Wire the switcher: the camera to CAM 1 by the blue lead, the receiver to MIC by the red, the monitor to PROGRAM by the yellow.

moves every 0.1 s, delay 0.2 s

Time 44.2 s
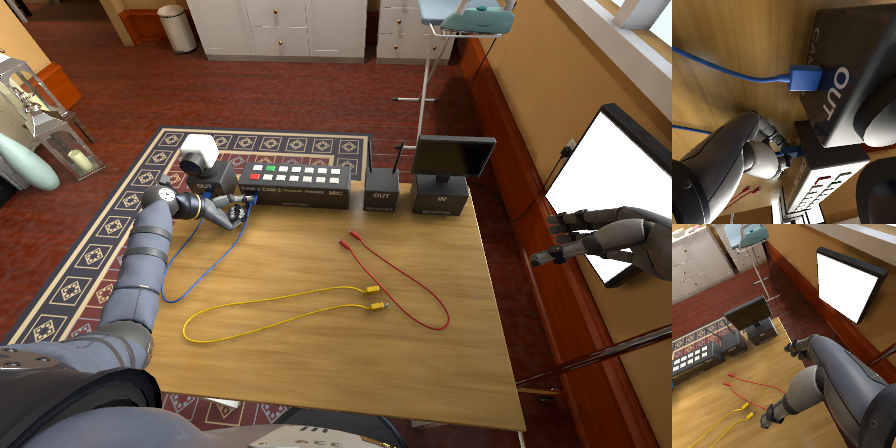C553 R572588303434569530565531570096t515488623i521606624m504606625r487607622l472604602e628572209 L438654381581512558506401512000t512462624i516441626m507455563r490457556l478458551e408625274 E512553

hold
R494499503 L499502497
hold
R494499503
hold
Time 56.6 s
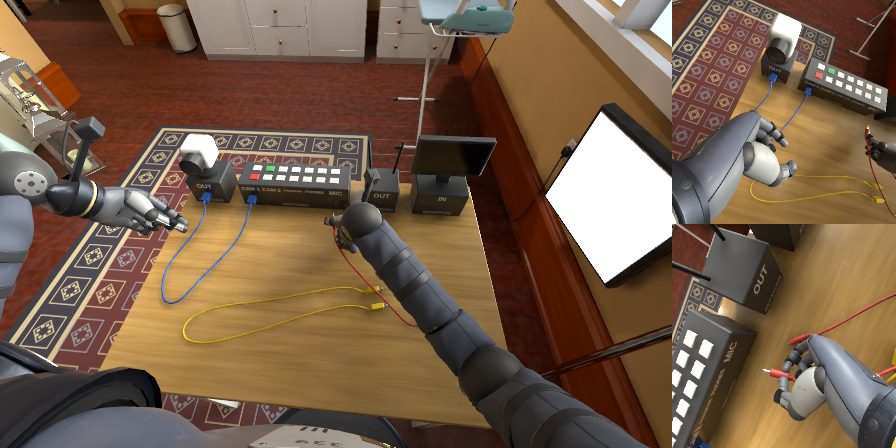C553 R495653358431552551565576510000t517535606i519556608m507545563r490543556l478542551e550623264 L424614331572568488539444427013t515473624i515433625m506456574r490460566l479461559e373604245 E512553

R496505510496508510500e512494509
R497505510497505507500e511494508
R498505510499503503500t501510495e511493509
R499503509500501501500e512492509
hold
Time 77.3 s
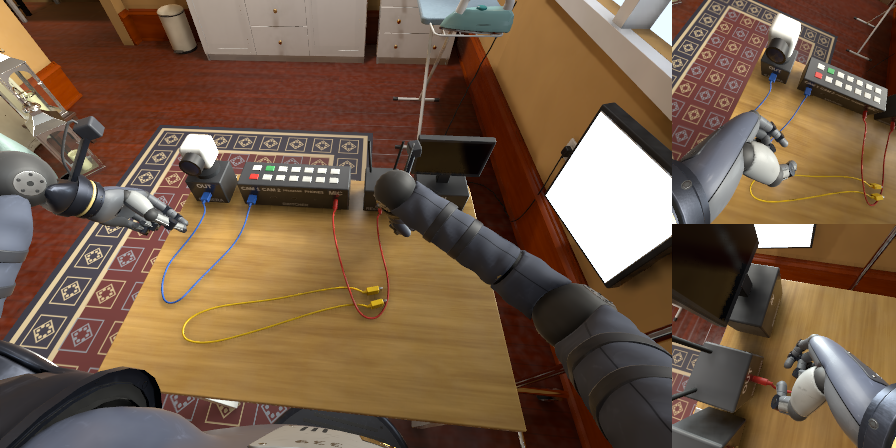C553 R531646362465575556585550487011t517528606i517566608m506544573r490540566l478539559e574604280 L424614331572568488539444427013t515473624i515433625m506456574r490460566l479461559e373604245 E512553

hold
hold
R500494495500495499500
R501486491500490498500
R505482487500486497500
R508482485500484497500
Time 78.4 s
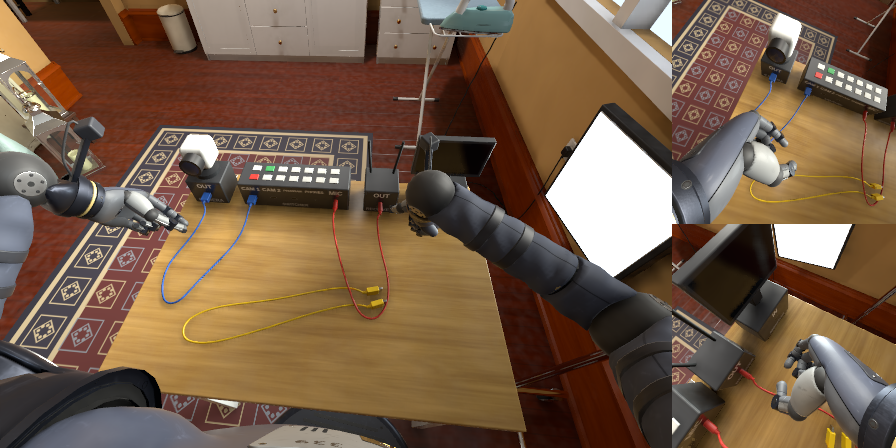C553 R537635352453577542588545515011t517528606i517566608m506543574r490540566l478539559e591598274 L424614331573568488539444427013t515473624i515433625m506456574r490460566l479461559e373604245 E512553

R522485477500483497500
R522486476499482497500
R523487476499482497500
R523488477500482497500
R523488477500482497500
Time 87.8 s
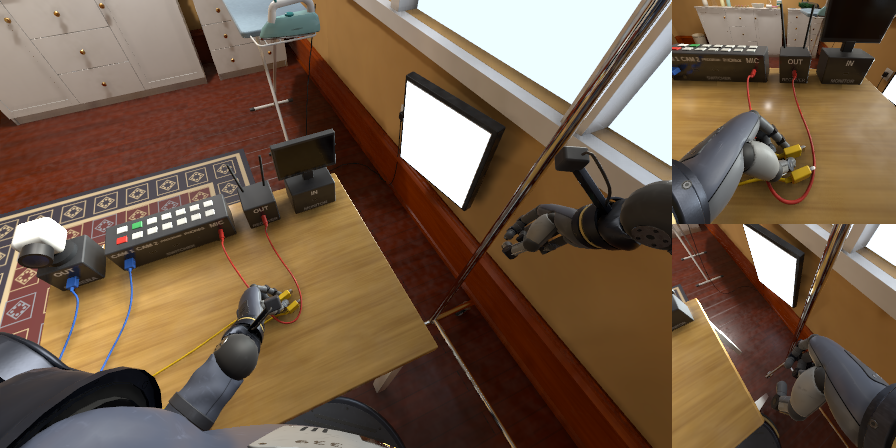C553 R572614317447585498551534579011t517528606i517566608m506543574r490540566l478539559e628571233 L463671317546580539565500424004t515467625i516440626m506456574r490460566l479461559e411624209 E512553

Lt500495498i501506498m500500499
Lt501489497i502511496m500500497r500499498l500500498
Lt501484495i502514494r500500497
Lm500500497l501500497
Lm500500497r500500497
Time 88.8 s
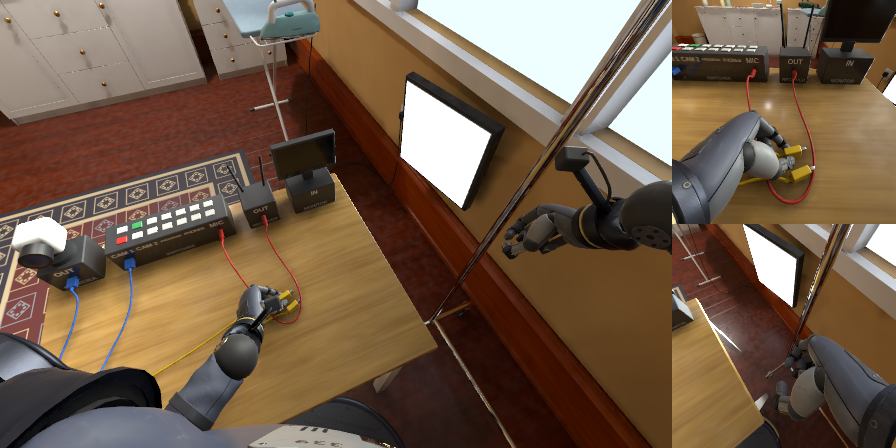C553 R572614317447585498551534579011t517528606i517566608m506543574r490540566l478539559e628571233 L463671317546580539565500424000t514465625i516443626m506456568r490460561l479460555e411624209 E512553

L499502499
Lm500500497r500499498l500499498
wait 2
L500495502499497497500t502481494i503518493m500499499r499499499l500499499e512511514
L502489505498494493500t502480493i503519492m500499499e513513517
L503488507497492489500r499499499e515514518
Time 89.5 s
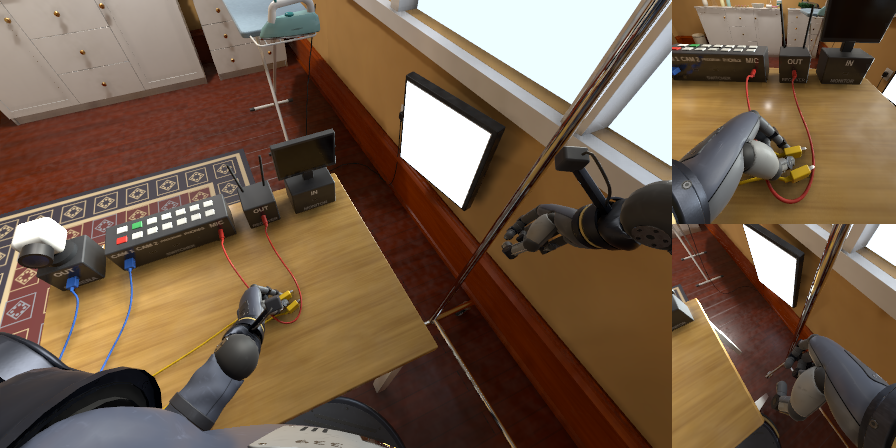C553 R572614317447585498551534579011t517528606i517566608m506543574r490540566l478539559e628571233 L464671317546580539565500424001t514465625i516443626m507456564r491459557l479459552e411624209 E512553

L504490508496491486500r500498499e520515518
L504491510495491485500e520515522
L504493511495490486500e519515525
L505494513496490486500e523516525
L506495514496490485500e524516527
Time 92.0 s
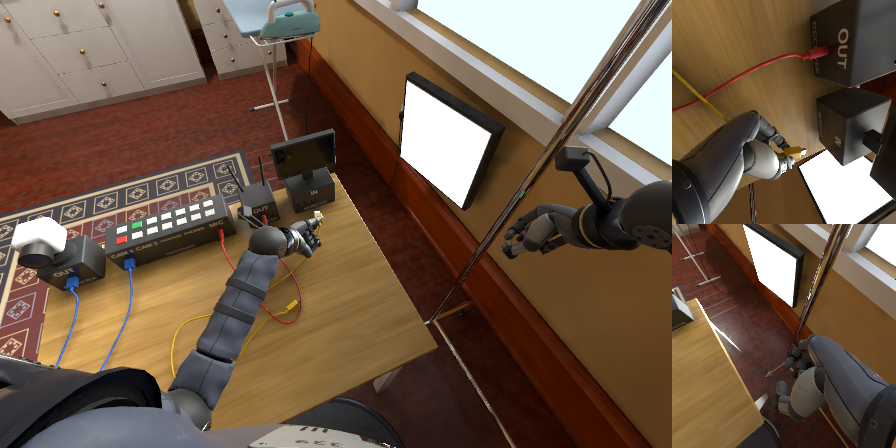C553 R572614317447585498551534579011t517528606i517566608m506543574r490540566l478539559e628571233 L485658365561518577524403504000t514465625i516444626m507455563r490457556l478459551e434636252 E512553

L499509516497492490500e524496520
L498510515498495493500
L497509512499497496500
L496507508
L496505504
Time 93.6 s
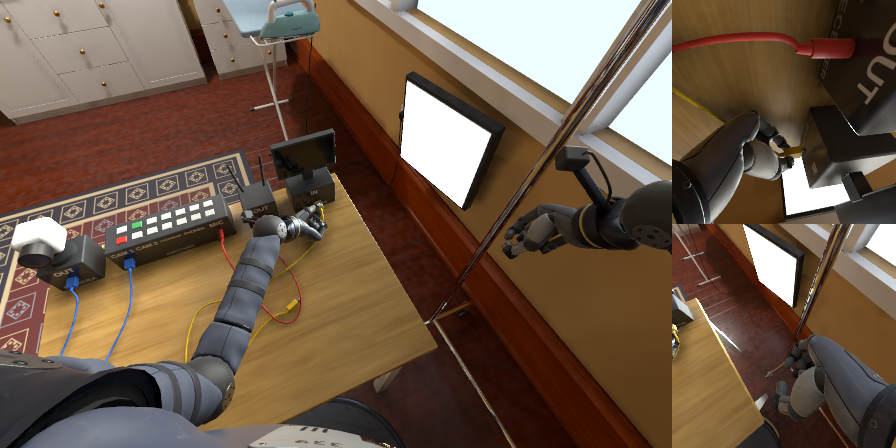C553 R571614317447585498551534579011t517528606i517566608m506543574r490540566l478539559e628571233 L485665381551508586493401513000t514465625i516444626m507455563r490457556l478459551e440634263 E512553

L496501504
L496500503500500499500
hold
hold
L496501504t504478491i504523490
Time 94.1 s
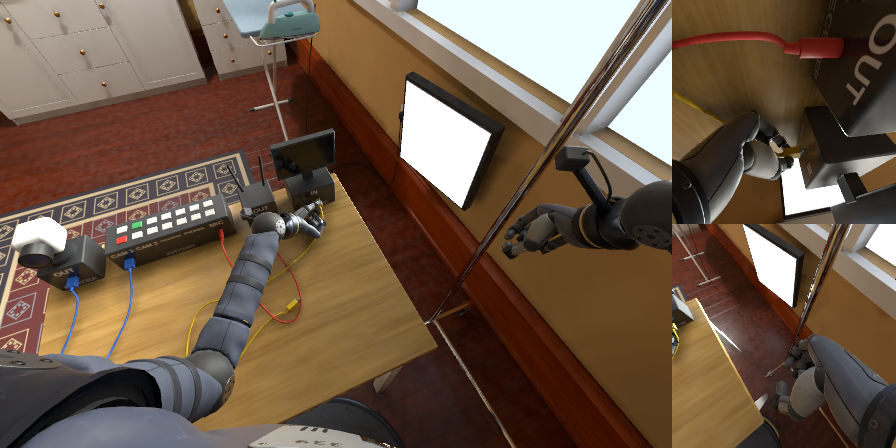C553 R571614317447585498551534579011t517528606i517566608m506543574r490540566l478539559e627571233 L484664383551508586492401514000t513464624i516443626m507455563r490457556l478459551e439634265 E512553

L496500505501500498500t505470487i506530485
Lt506470486i506531484
hold
hold
L497501500t505474489i505527487
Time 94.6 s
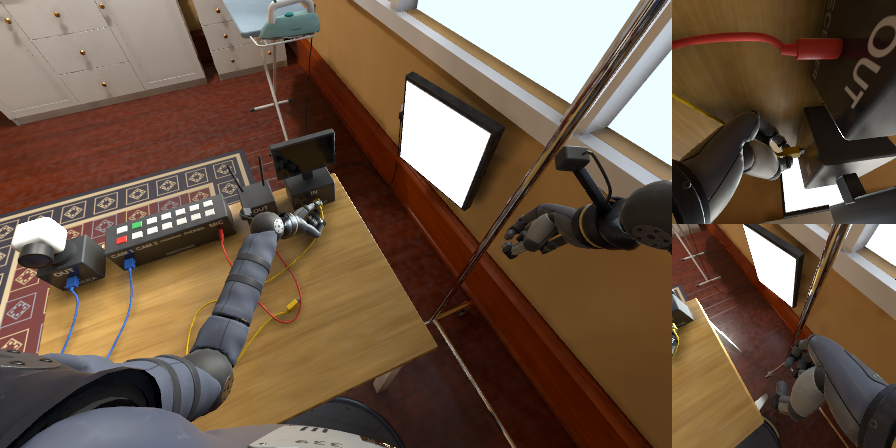C553 R571614317447585498551534579011t517528606i517566608m506543574r490540566l478539559e627571233 L484665383552507585490401514000t512463624i516443626m507455563r490457556l478459551e439634265 E512553

L499502497t505477491i505525489
L501502493t505479492i504523490
L502502490t504480493i503521491
L501501492t504481493i504520492
L500501496t504482494i500519492
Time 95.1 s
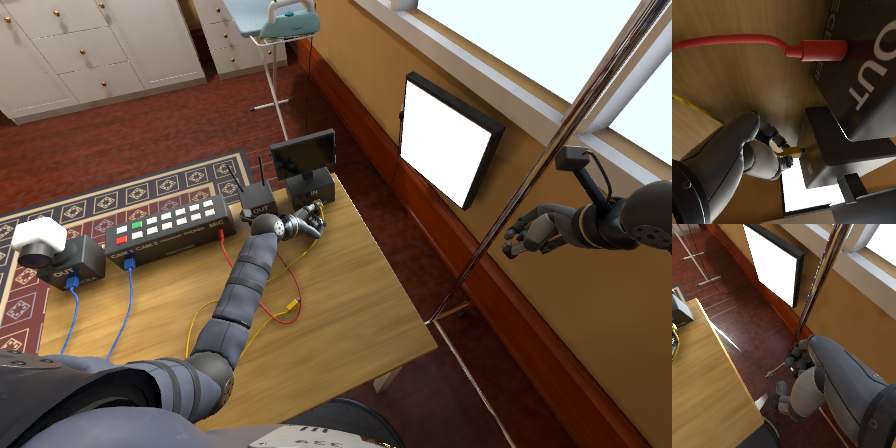C553 R571614317447585498551534579011t517528606i517566608m506543574r490540566l478539559e628571232 L484665382551506586490401513000t513464624i516443626m507455563r490457556l478459551e439634263 E512553

Lt507485495
Lt508488496i492512494
Li498514494
hold
Lt509487496
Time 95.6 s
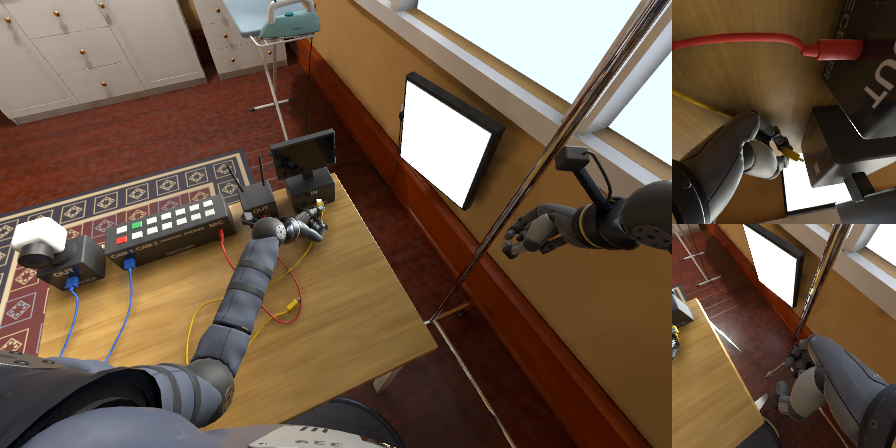C553 R571614317447585498551534579011t517528606i517566608m506543574r490540566l478539559e628571233 L485665380551506586490401513000t507460623i519446625m507455563r490457556l478459551e440634262 E512553

L498502499t509488497i501513495
Lt508490498i500511496
Lt508492498i500510496
Lt508492498i501509497
Lt508492498i501508497m500500501r500500501l500500501
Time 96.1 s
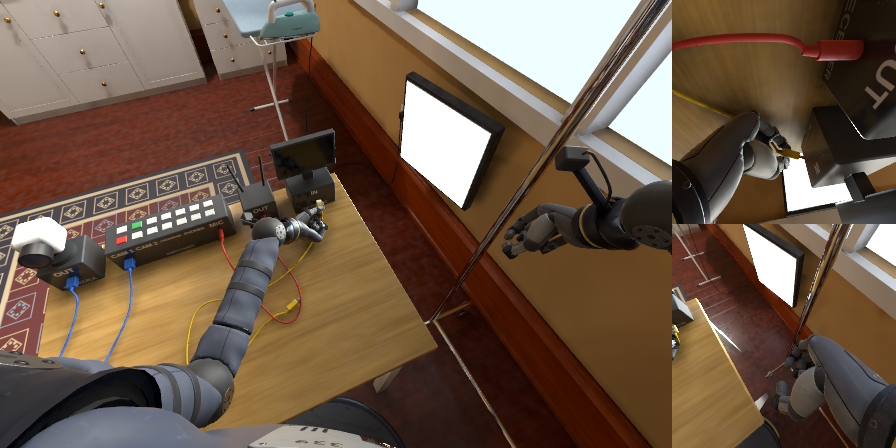C553 R571614317447585498551534579011t517528606i517566608m506543574r490540566l478539559e628571233 L485665380551506586490401513000t507462624i517445626m507455563r490457556l478459551e440634262 E512553

Lt507492499i501508498m500500502
Li501508498r500501502l501500502
Lt505491498m500501503r500501502l501501502
Lt505485496i503515495
Lt505479493i503521492m500501500
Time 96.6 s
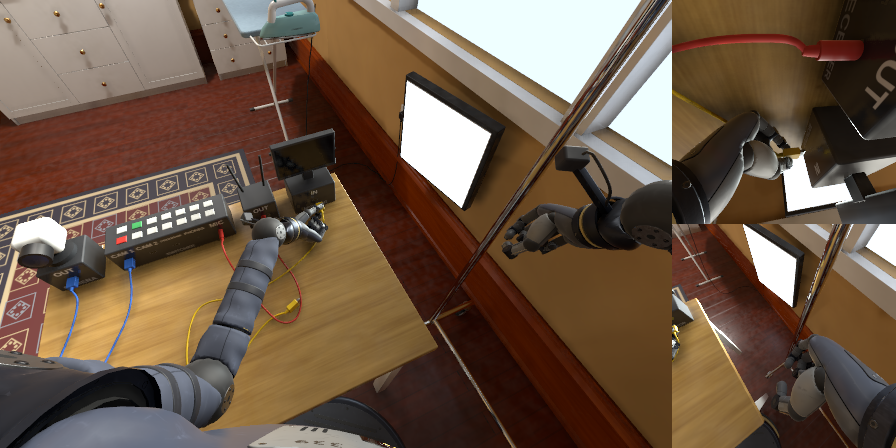C553 R571614317447585498551534579011t517528606i517566608m506543574r490540566l478539559e628571233 L485665380551506586490401513001t511465625i516443627m507455564r490457557l478459552e440634262 E512553

Li503522491m500499498r500499499l500499499
Lr500499498
Lm500499498l500499498
hold
hold
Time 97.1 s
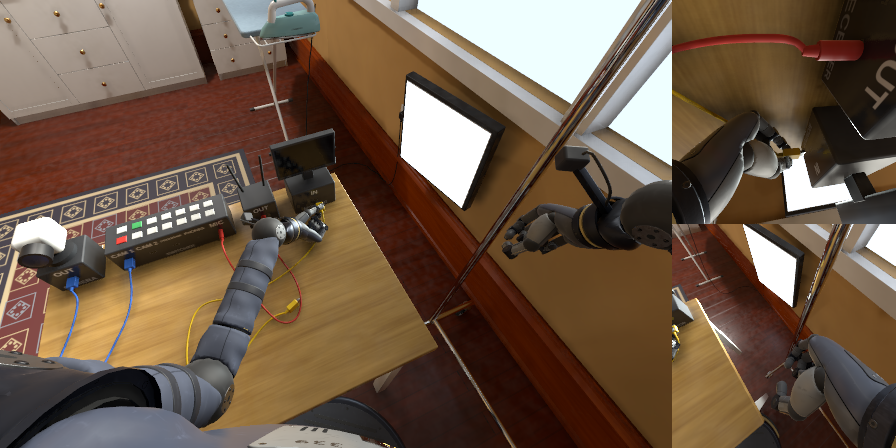C553 R571614317447585498551534579011t517528606i517566608m506543574r490540566l478539559e628571233 L485665380551506586490401513000t511464625i516444626m507455564r490457557l478458552e440634262 E512553

L498501501499498498500
L498501503498495495500
L497502504
L497502504499498498500
L496501505
L496501505
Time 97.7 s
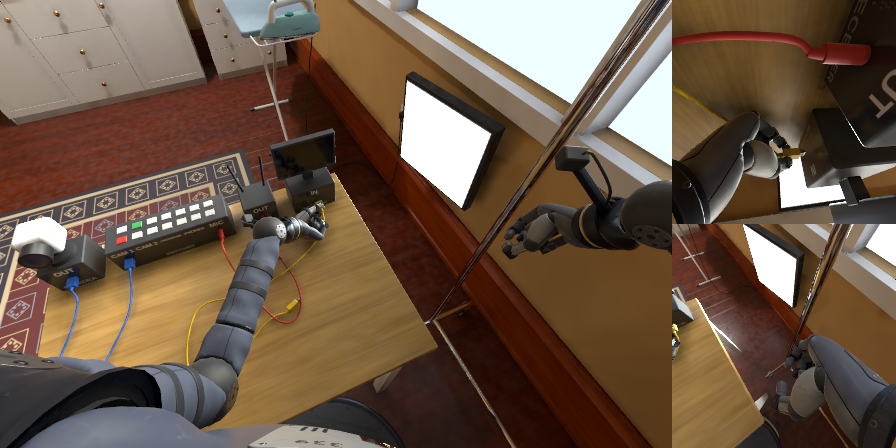C553 R571614317447585498551534579011t517528606i517566608m506543574r490540566l478539559e628571233 L485665381548506588486402514000t511464625i516444626m507455563r490457557l478458551e441634262 E512553

L496501504e508496514
L496500505
L496500505501500500500
hold
R496501500
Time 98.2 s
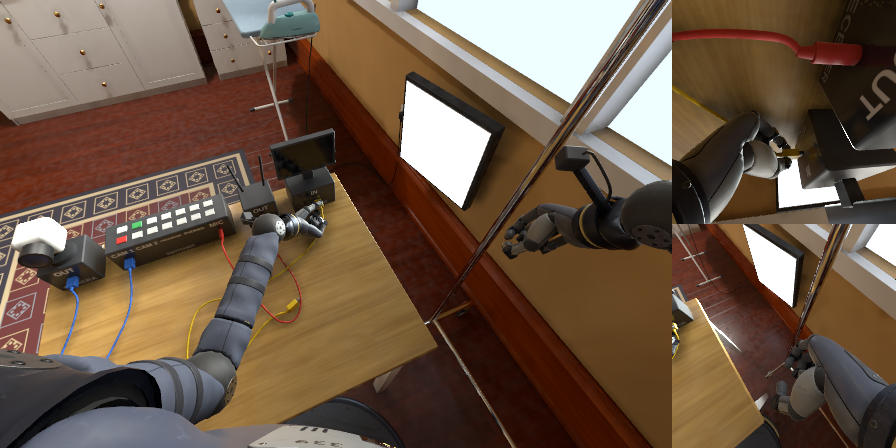C553 R571614318447585498551534579011t517528606i517566608m506543574r490540566l478539559e627571233 L484665383547506588485402515000t509464625i516444626m507455563r490457557l478458551e440634265 E512553

hold
hold
L497500503i504520492r499500499
L498501501
L499500498t507482494i501520492
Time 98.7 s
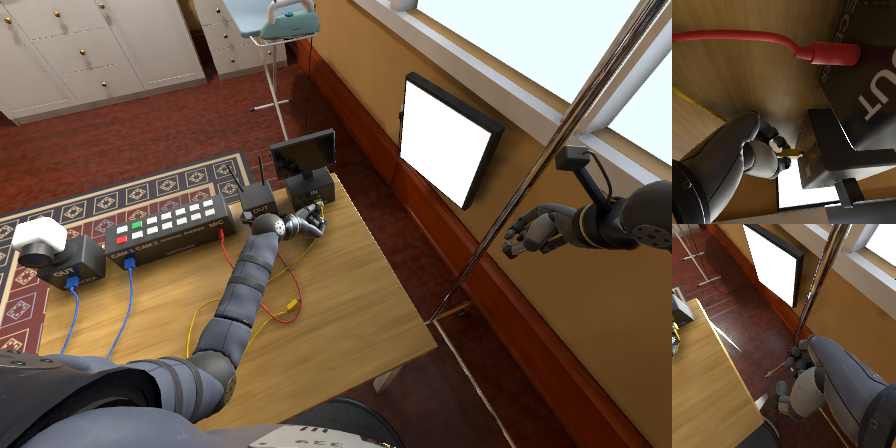C553 R571614317447585498551534579011t517528606i517566608m506543574r490540566l478539559e627571233 L484665383548506588485402515000t509463624i516444626m507455563r490457557l478458551e440634265 E512553

L501500493t507486495i494516493
L501502491
hold
L499502498
hold
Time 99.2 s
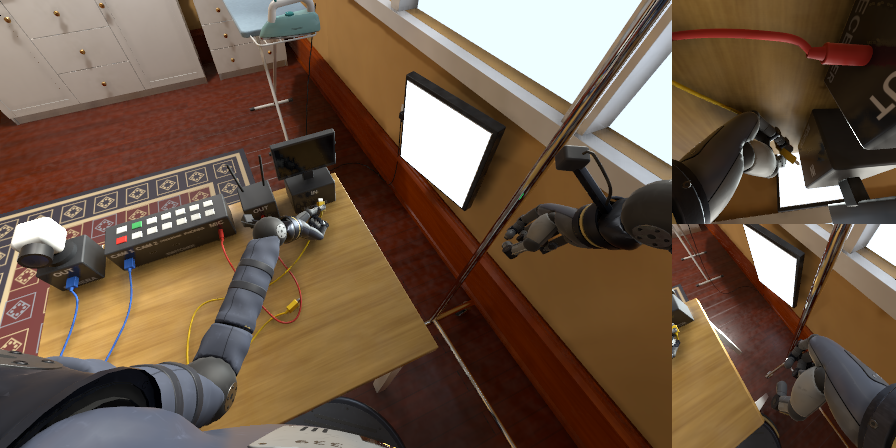C553 R571614317447585498551534579011t517528606i517566608m506543574r490540566l478539559e628571233 L485664381547505588485402514000t503458622i520447626m507455563r489457556l478458551e441634262 E512553

L498502499
hold
hold
hold
L499501496
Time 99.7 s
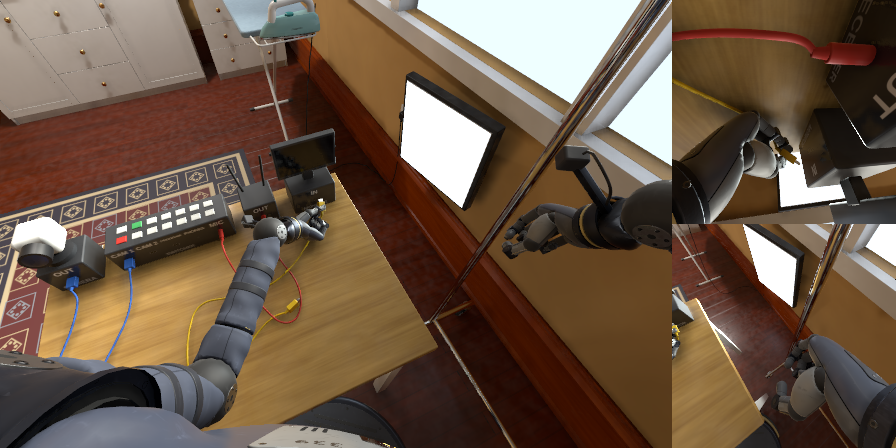C553 R571614317447585498551534579011t517528606i517566608m506543574r490540566l478539559e628571233 L485664381547505588485402514000t503459622i520447626m507455563r489457556l478458551e441634262 E512553

L501501492t513489498i499513495
L502500489t513490498e512499500
L503499489i500512495e509499501
L502500490i501514495
L501501493t513489498i501513495
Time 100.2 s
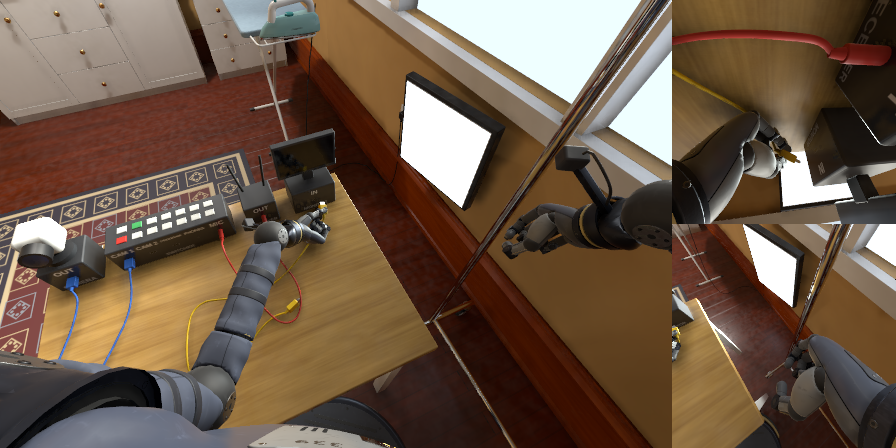C553 R571614317447585498551534579011t517528606i517566608m506543574r490540566l478539559e627571233 L486664377547506588485402514000t502460623i517446626m507455563r489457556l478458551e441635259 E512553

L500501496
hold
hold
hold
Lt513489498i502512496
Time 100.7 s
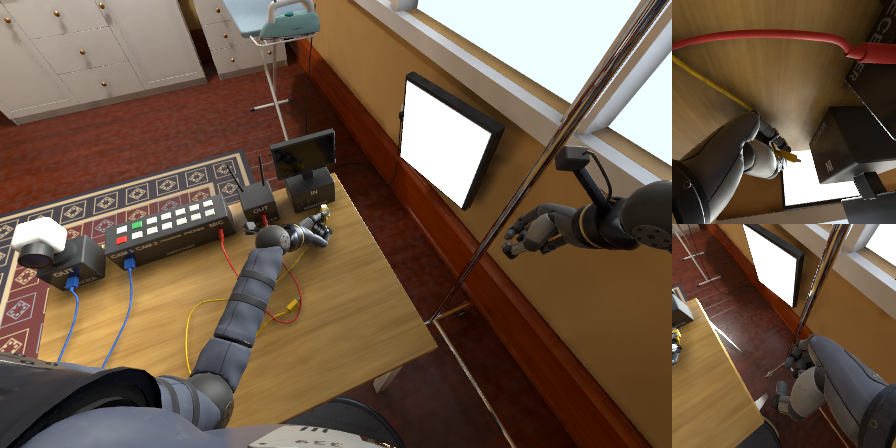C553 R571614317447585498551534579011t517528606i517566608m506543574r490540566l478539559e628571233 L488664375547505588485402514000t502461623i516446626m507455563r489457556l478458551e440635256 E512553

Lt513491499i502510497
Lt513492499i502509497
Li501509497m500500501r500500501l500500501
Lt511492499m500501502r500500502l501501501
Li500509497m500501503r500501502l501501502
Lt510492499r500501502
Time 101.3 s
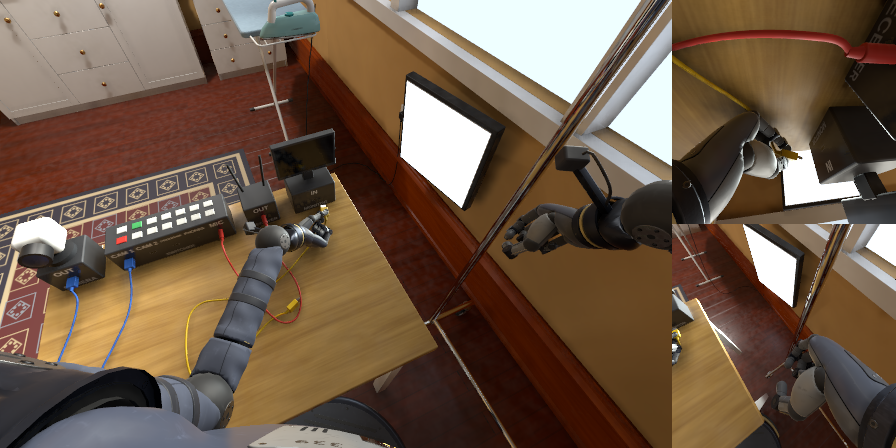C553 R571614317447585498551534579011t517528606i517566608m506543574r490540566l478539559e628571233 L488664375547505588485402514000t505462624i517444627m507455563r489457557l478458551e440635256 E512553

Lt510492499m500500502
Lt509492499m500500502r500500501l500500501
Li501509497
Lr500500501
hold
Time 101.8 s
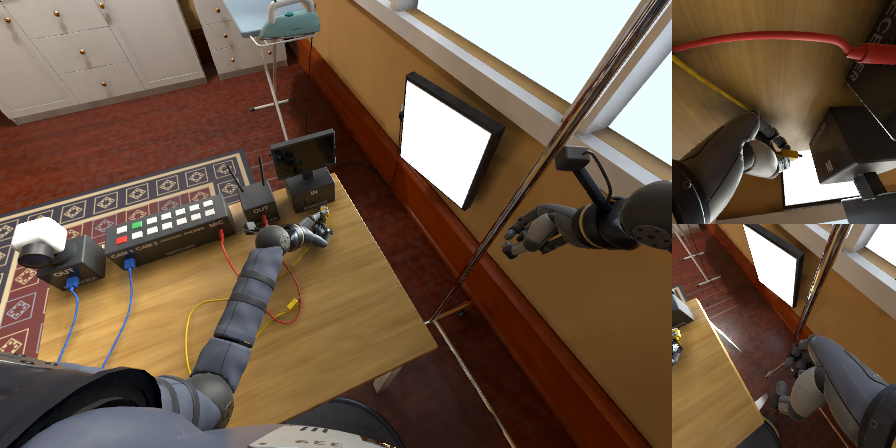C553 R571614317447585498551534579011t517528606i517566608m506543574r490540566l478539559e628571233 L488664375547505588485402514000t507464624i516444627m507457566r490458559l478459553e440635256 E512553

Ll501500501
Lm499500501
Lt507493499i501509498m499500502r500500501
Lr500501501l500501501
Lm500499502r500501501
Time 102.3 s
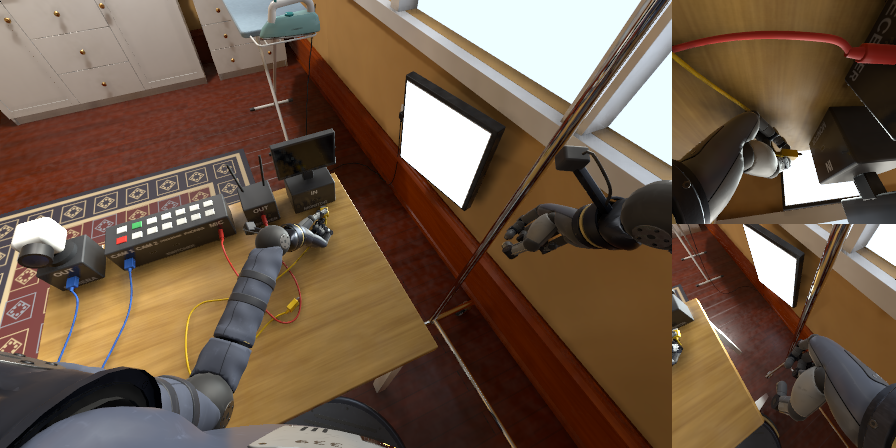C553 R571614317447585498551534579011t517528606i517566608m506543574r490540566l478539559e628571233 L488664375547505588485402514000t508463625i516443627m506457567r490458560l479459554e440635256 E512553

Lm500499502r500501501
Lr500500501l501500501
Lm500500502
Lr500500501
Ll500500501
hold
Lr500500501
hold
Lm500499501
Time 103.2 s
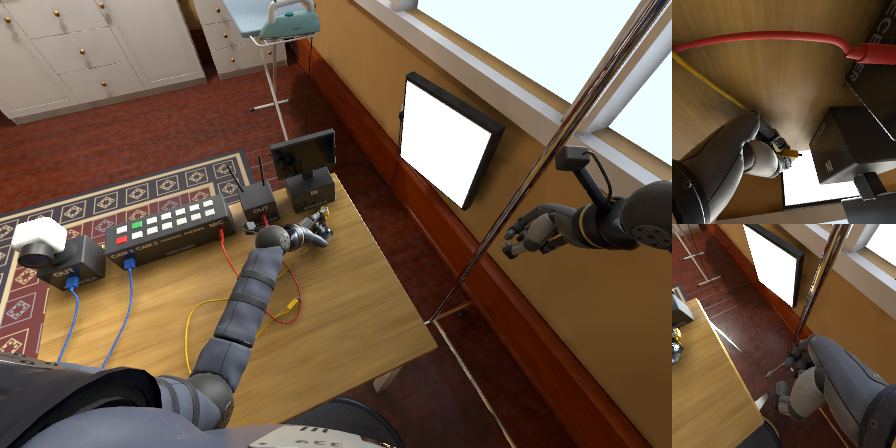C553 R571614317447585498551534579011t517528606i517566608m506543574r490540566l478539559e628571233 L488664375547505588485402514000t509464625i516443627m506457570r490459563l478460557e440635256 E512553

Lt506491498i502510497
L499499495499501503500t506487497i502513496m500499500r500500498l501500499
L501496490498502507500i502514496m500500498r500500497l501499498e511498506
L501496489497503511500m500500497e510498509
L499497490497504515500m500500497r500500497l500500498e513497513
L499497492496505517500m500500497r500499497l500500498e515496516
L499497493496505517500e516496518
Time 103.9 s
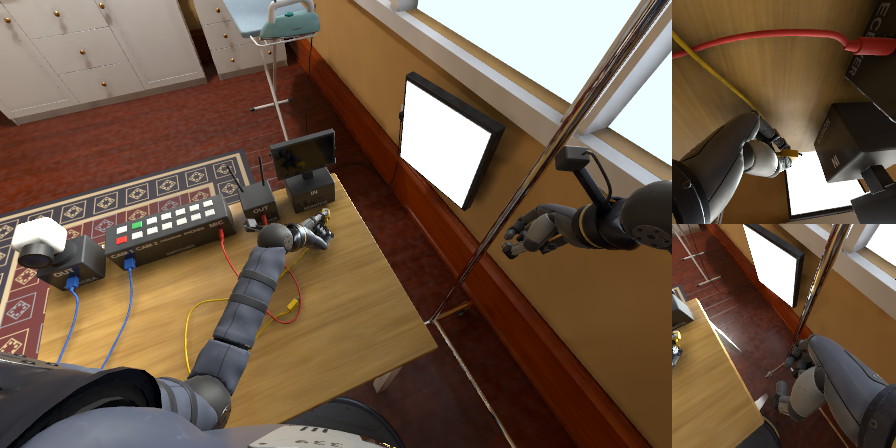C553 R571614317447585498551534579011t517528606i517566608m506543574r490540566l478539559e628571233 L488662372549513586495402517000t509465625i516444627m506457568r490459561l479460555e439636256 E512553

L499497493496504517500e517496519
L499498492496504518500m500499499r500499499l500499499
L499498492497504518500
L499499492497504517500
L499500493497504517500
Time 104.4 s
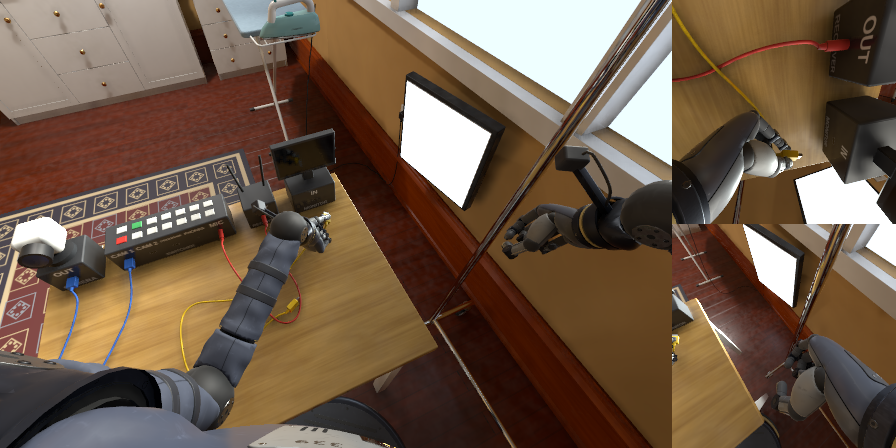C553 R571614317447585498551534579011t517528606i517566608m506543574r490540566l478539559e628571233 L489661368549533581526406522000t510465626i516445627m506457565r490458558l478460553e440635260 E512553

L499500493497504518500
L499501493497504518500e517492524
L499501494497503518500
L498502494497503518500
L499503494497503517500
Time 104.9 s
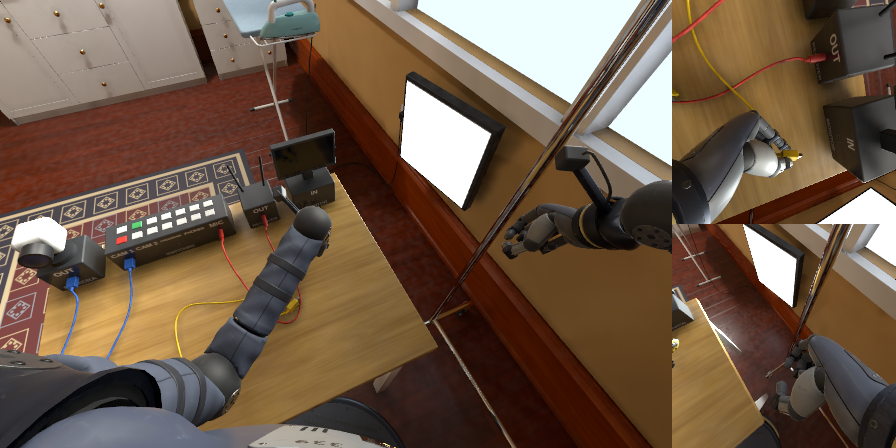C553 R571614317447585498551534579011t517528606i517566608m506543574r490540566l478539559e628571233 L489661363539555574561424523000t510465626i516445627m506456565r490458557l478459552e442634264 E512553

L499503495497502518500
L499503495498502518500e522489523
L499504495498503518500e518488526
L498505496498502518500e520488525
L498505497498502518500e524487524
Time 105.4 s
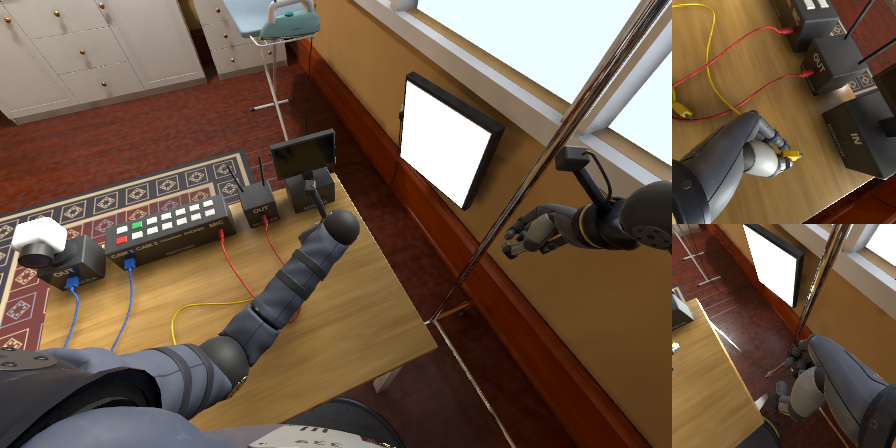C553 R571614317447585498551534579011t517528606i517566608m506543574r490540566l478539559e627571233 L488662360521569569584451523000t510465626i516445627m506456565r490458557l478459552e445632270 E512553

L499507497498502517500e525486523
L498512499499501512500e522486521
L497517501499500506500e521488517
L497515501
L498509500
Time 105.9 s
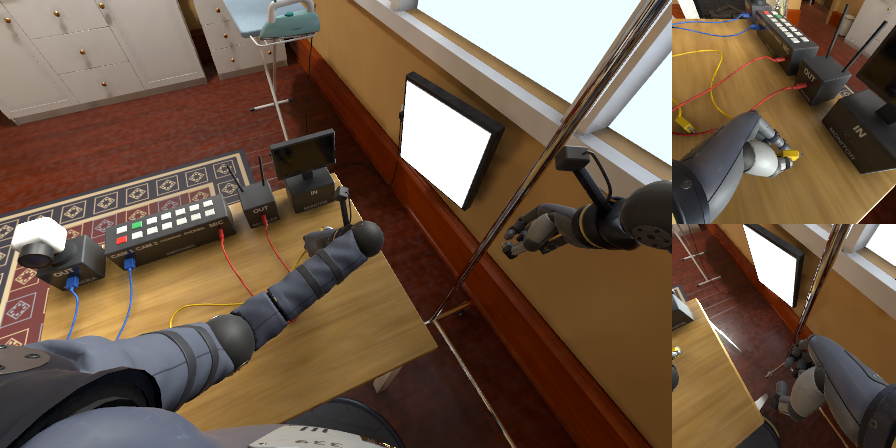C553 R571614317447585498551534579011t517528606i517566608m506543574r490540566l478539559e627571233 L487666359501574567596481520000t510465626i516445627m506456565r490458557l478459552e447628278 E512553

L499504500
Lt505488497i502510497
L498502499t502496499i501504499
Lt500501500i500499500
Lt499502500i499498500
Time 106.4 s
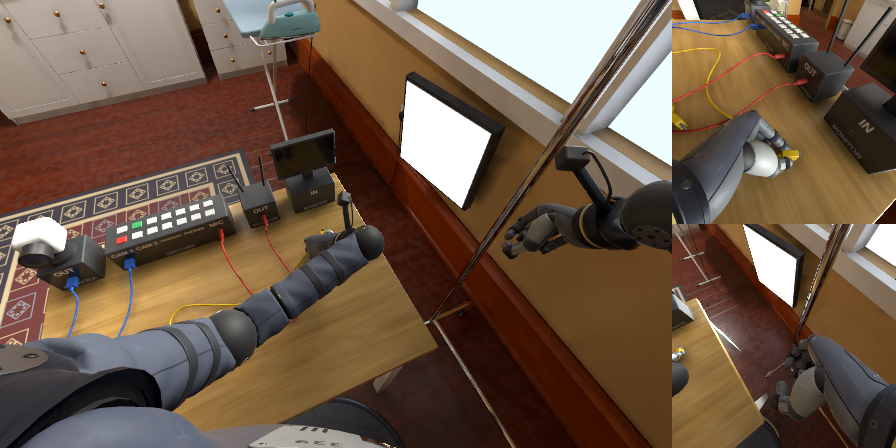C553 R571614317447585498551534579011t517528606i517566608m506543574r490540566l478539559e628571233 L487670360499575567596483520000t510466626i516445627m506456565r490458557l478459552e448628279 E512553

Lt500503500i499497500
L498501499t500504500i499496500
Lt503507499i499491499m500500502r500500502l500500502
Lt504508499i499488499m500499504r500500504
Lt504506499i500491499m500501507l501502504
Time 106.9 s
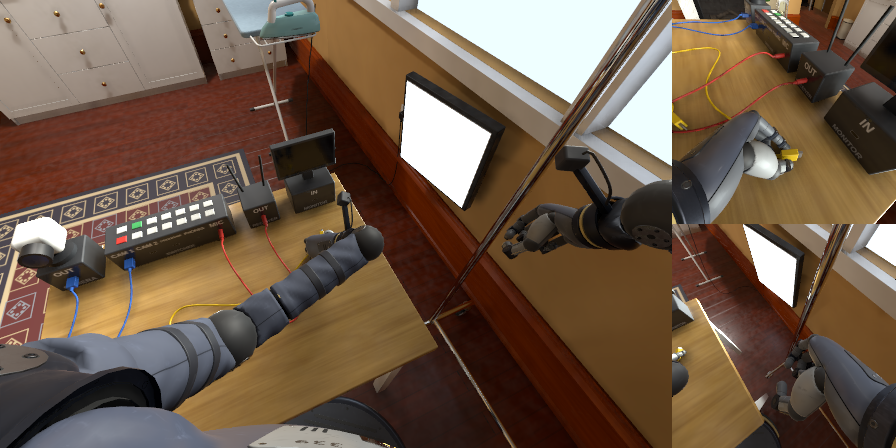C553 R571614317447585498551534579011t517528606i517566608m506543574r490540566l478539559e628571233 L487670360500575566596482520006t510469626i516441627m506455565r490458557l478459552e448628279 E512553

Lt503502499m500500504r500502506l500501503
Lm500500502r500502504l500500503
Lm500500502r500502503l500500502
Lr500500502
hold
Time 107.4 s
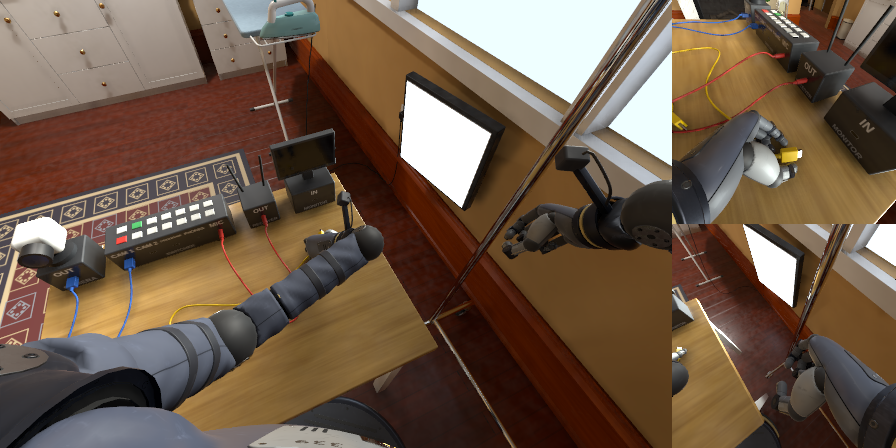C553 R571614317447585498551534579011t517528606i517566608m506543574r490540566l478539559e628571233 L487670360500575566596482520018t515476624i515431626m507456571r490459564l478460557e448628279 E512553

Li500501500m500500502r500500501l500500501
hold
hold
Ll501501501
hold
L499500499
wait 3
L499501498499504507500e520488515
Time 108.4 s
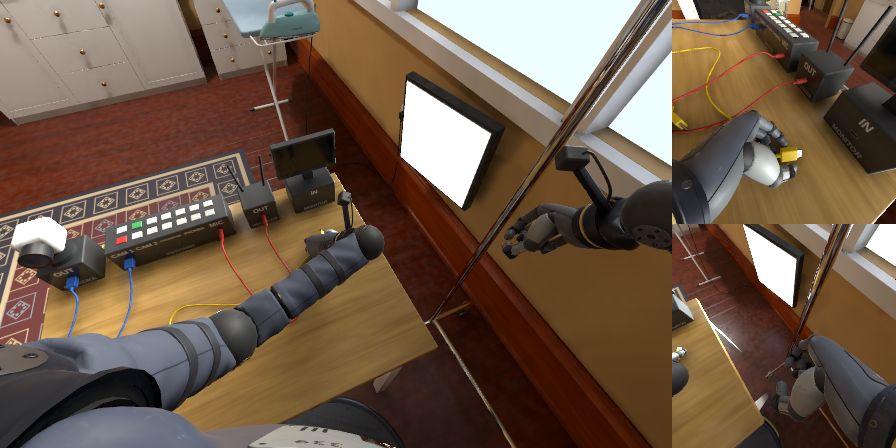C553 R571614317447585498551534579011t517528606i517566608m506543574r490540566l478539559e628571233 L487670360500575566596482520017t515475624i515431626m507456574r490460566l479461560e448628279 E512553

L500502497497507513500e521485521
L500502498497506511500
L500502498498504507500e523487515
L500502498499502504500
hold
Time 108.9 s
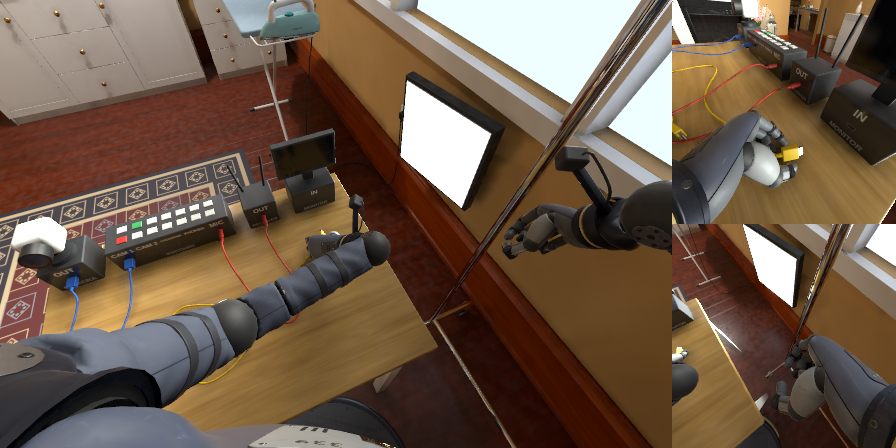C553 R571614317447585498551534579011t517528606i517566608m506543574r490540566l478539559e627571233 L488671359494577564599498513017t515475624i515431626m507456574r490460566l479461560e448626283 E512553

hold
Lt500497500i500505500
Lt500496500i500506500
Lt500496500i500506500
Lt500496500i500506500
Lt500496500i500506500
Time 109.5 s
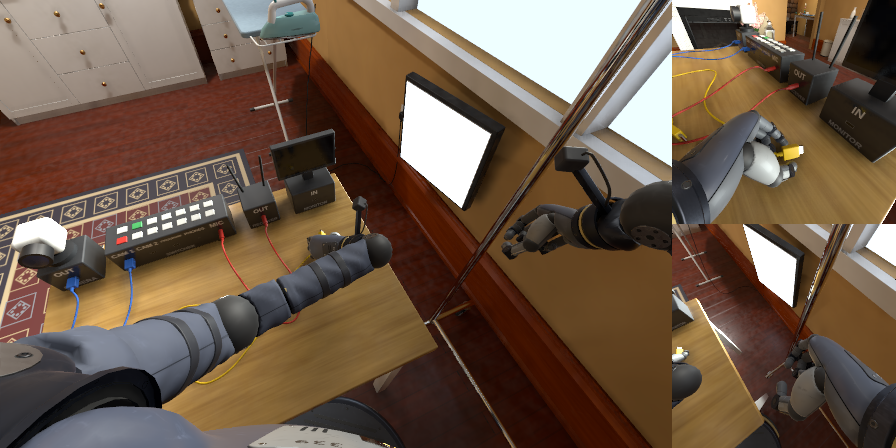C553 R571614317447585498551534579011t517528606i517566608m506543574r490540566l478539559e627571233 L488671360492577564599500512013t515473624i515435626m507456574r490460566l479461560e448625284 E512553

Li501506500
Lt500497500i501507500
Lt500496500i501507499
Lt500497499i500504498
Lt501492498i501507497m500500498r500500498l500500498
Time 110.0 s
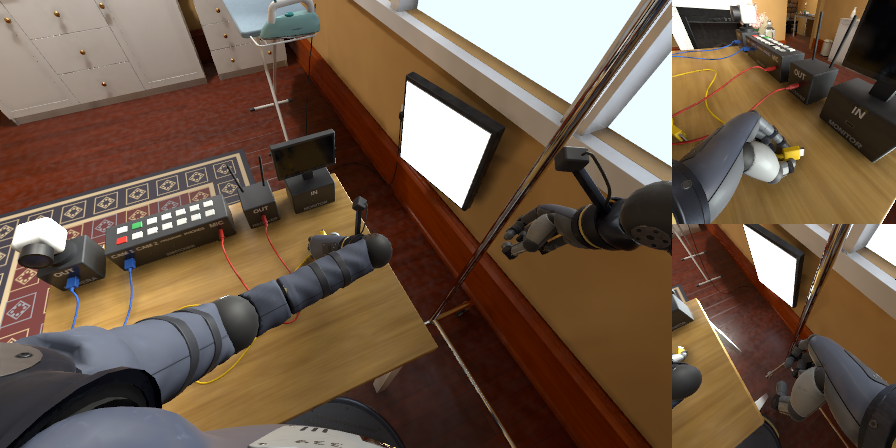C553 R571614317447585498551534579011t517528606i517566608m506543574r490540566l478539559e628571233 L488671359492577564599500512005t515469624i516442626m507456574r490460566l479461560e448625284 E512553

Lt502488496i502510496m500500497r500500497
Ll501500497
Lt502488496m500500497r500500497l501499497
Lt501489497i501511496m500500497r500500497
Lm500500497r500500497l500500498
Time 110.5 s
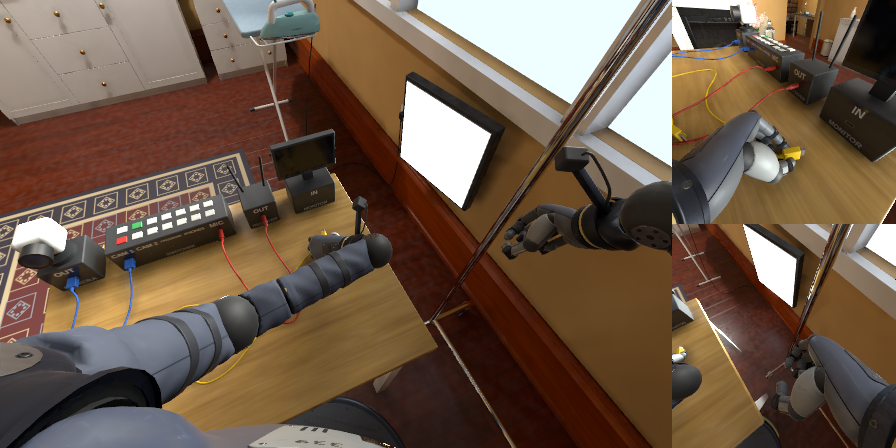C553 R571614317447585498551534579011t517528606i517566608m506543574r490540566l478539559e627571233 L488671359492577564599500512002t515467624i517445625m507456571r490460564l479461557e448625284 E512553

Lm500500497r500500497l500500498
hold
L498499499500500499500t502486496i502512496m500500497r500499497l500499498
L497494501501499495500t503483494i503515494m500500497l500499498
L496489504501498491500m500500497
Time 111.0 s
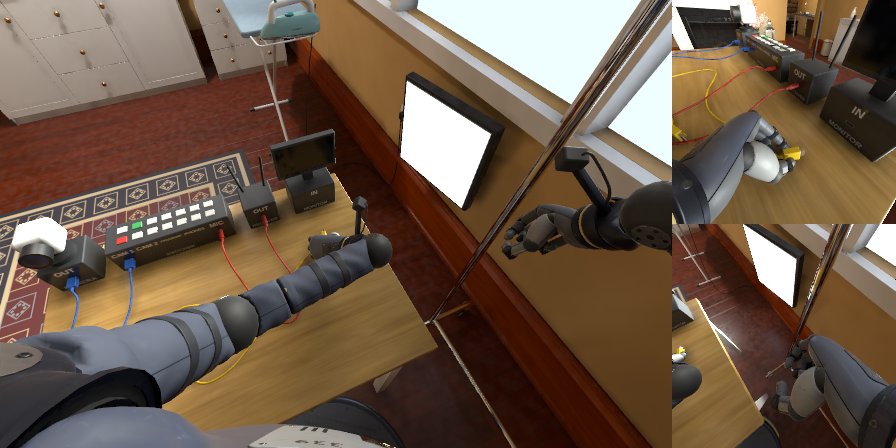C553 R571614317447585498551534579011t517528606i517566608m506543574r490540566l478539559e627571233 L488671359492577564599500512002t515468624i516445625m507456567r490460560l479460554e448625284 E512553

L496488505501497486500t503482494i503516493m500500497r499499498
L497489504501497483500m500499498l500499499
L497490504501497482500
L497492504501496482500e507497505
L497493503502496482500r500498499
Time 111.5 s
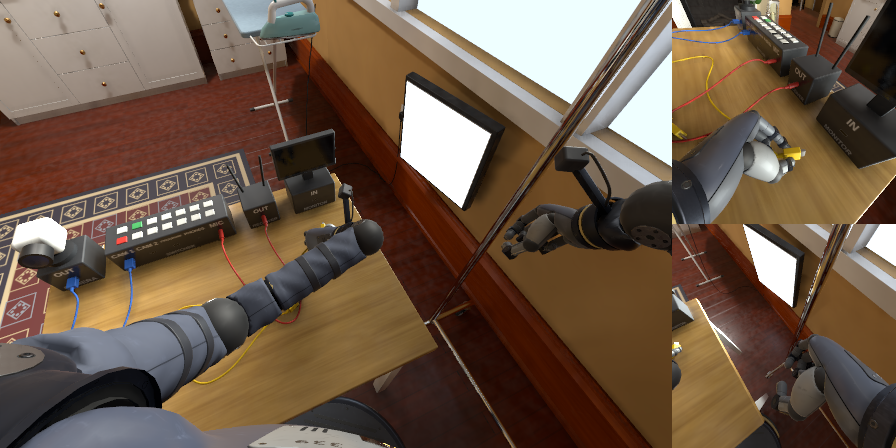C553 R571614317447585498551534579011t517528606i517566608m506543574r490540566l478539559e628571233 L488665362505576565597480515001t515467624i518445625m507455563r490459557l478459552e443626283 E512553

L497494503502496482500
L497496503502496482500
L497497503503496482500
L497498503503496482500t505482494i501516494
L498499503503496482500
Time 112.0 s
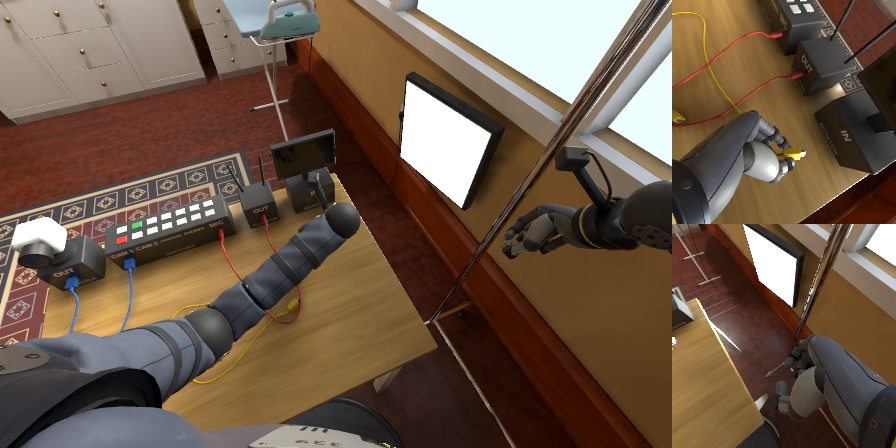C553 R571614317447585498551534579011t517528606i517566608m506543574r490540566l478539559e628571233 L488661364525569568583449521002t514467624i518446625m507455563r490457556l478458551e437628279 E512553

L497500503503496482500
L497501503504496483500e516503494
L497503503504495483500
L498503504504495482500e520503492
L497504504504495482500e521503492
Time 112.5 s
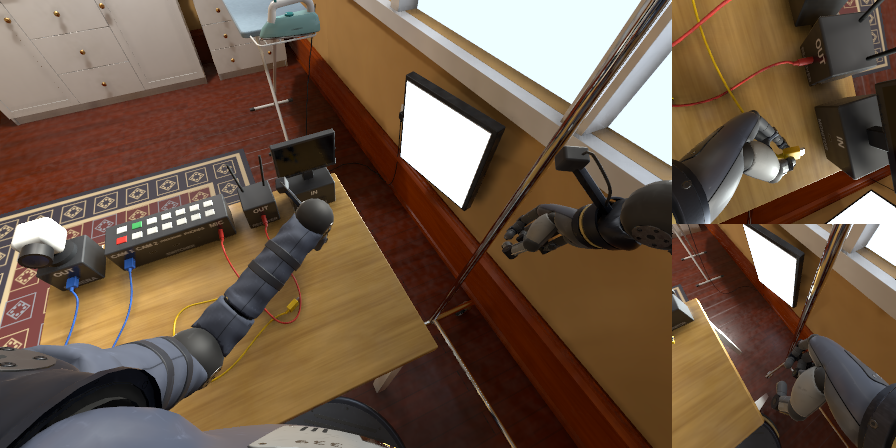C553 R571614317447585498551534579011t517528606i517566608m506543574r490540566l478539559e628571233 L488659367540553575560423522002t516467624i516445626m507455563r490457556l478458551e435631272 E512553

L497505504504496483500e520502494
L497505505505496483500
L497506505505495483500
L496507506505495483500
L496508507505495483500
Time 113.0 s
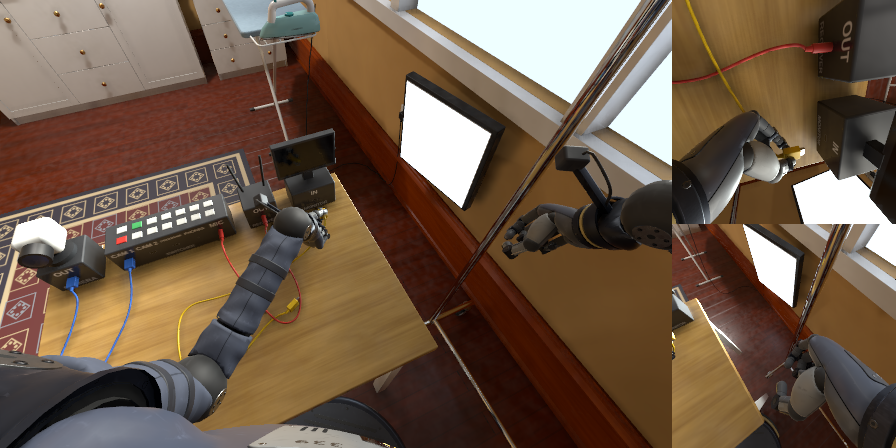C553 R571614317447585498551534579011t517528606i517566608m506543574r490540566l478539559e628571233 L488659370547532582529406519002t516467624i516445626m507455563r490457556l478458551e437634262 E512553

L495508508504496486500
L495508508503497490500
L494507508t501483494i504518492
L495506507
L496504504
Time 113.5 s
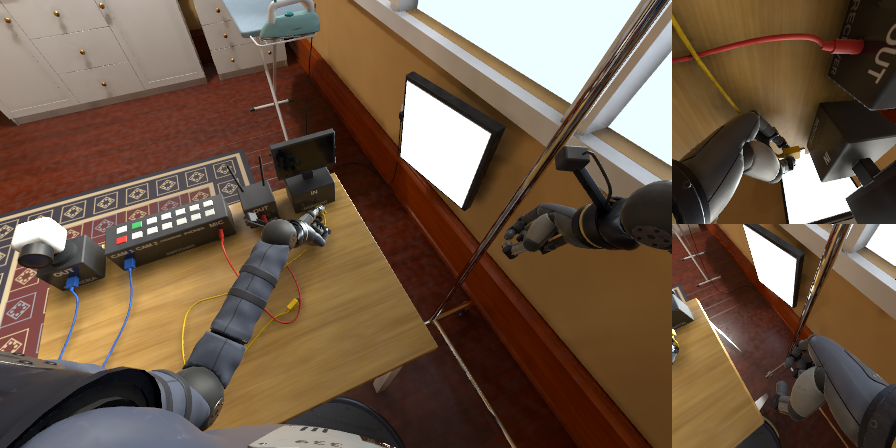C553 R571614317447585498551534579011t517528606i517566608m506543574r490540566l478539559e628571233 L487662375546513588503401514002t516467624i516445626m507455563r490457556l478458551e436635259 E512553

Li492513494
hold
hold
Lt507485496i502518493
Lt505484495i504519492
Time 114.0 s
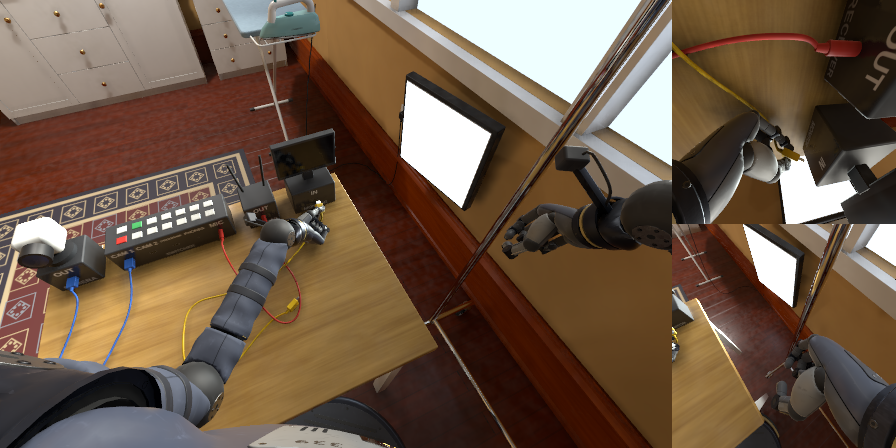C553 R571614317447585498551534579011t517528606i517566608m506543574r490540566l478539559e628571233 L486663377546512588501401513000t509465623i518446626m507455563r490457556l478458551e436635260 E512553

hold
Lt504484495i495513494
Li503517493
Lt508482495i503516493
Lt508486497i502513495
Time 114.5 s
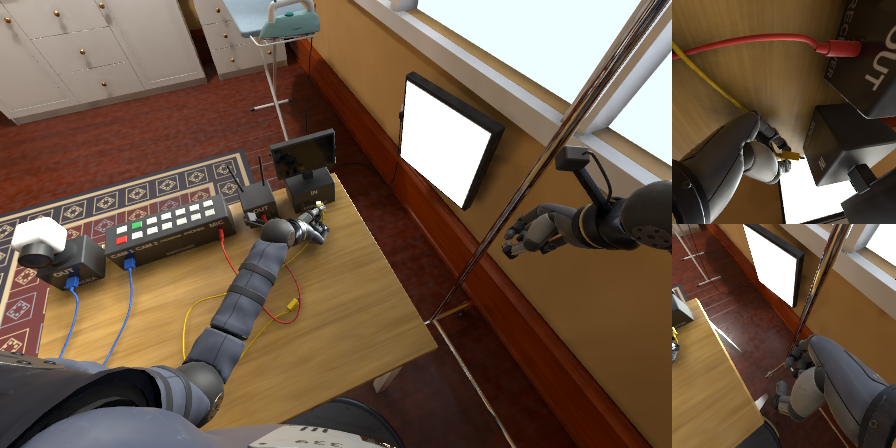C553 R571614317447585498551534579011t517528606i517566608m506543574r490540566l478539559e628571233 L486663377546512588501401513001t508467624i516448625m507455563r490457556l478458551e436635260 E512553

Lt507490498i497509497
Lt507492498i497507497
Lt506493499i498506498m500500501r500500501
Lm500501502r500501502l500500501
Lt504493499m500501503r500501503l501501502
